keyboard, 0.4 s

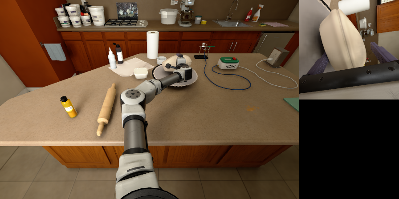R 189 410 819, -1 24 97, -2 -97 24, 110. Base. Head 0 42. Camera 1478, 0 67 74, 100 0 0

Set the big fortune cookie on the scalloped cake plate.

> d1 s5 x1
